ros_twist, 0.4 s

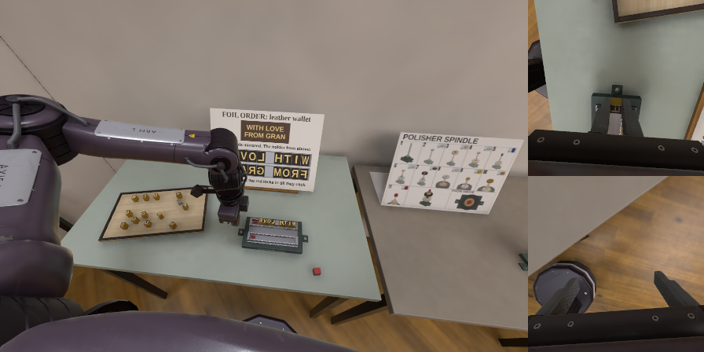R 223 -640 85, 0 0 -100, -39 -92 0, 110. L 411 163 101, 0 0 -100, 100 8 0, 16. Base. Head 11 49. Camera 131 15 655, 64 13 -75, 20 -98 0

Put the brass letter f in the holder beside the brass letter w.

right_twist: {linear: {x: 0.000, y: -0.002, z: -0.001}, angular: {x: 0.00, y: 0.00, z: 0.00}}
right_gripper: {position: 0.110}
left_twist: {linear: {x: -0.011, y: -0.276, z: -0.003}, angular: {x: 0.00, y: -0.11, z: 0.02}}
left_gripper: {position: 0.000}
cmd_vel: {linear: {x: 0.000, y: 0.000}, angular: {z: 0.000}}
head: {pan: 0.00, tilt: 0.00}
